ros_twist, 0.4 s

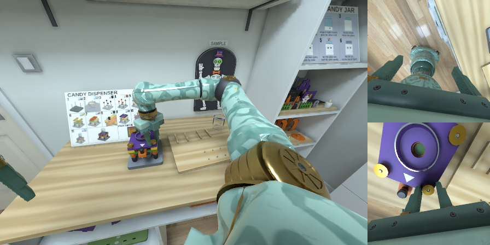R 472 -369 125, -1 0 -100, -18 -98 0, 32. L 412 18 285, 0 0 -100, 0 -100 0, 110. Base. Head -60 32. Camera 144 -78 479, 43 -73 -53, -86 -51 0

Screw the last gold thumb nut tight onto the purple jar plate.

right_twist: {linear: {x: 0.001, y: 0.001, z: -0.002}, angular: {x: 0.02, y: -0.01, z: 1.92}}
right_gripper: {position: 0.032}
left_twist: {linear: {x: 0.000, y: 0.000, z: 0.000}, angular: {x: 0.00, y: 0.00, z: 0.00}}
left_gripper: {position: 0.110}
cmd_vel: {linear: {x: 0.000, y: 0.000}, angular: {z: 0.000}}
head: {pan: 0.00, tilt: 0.00}
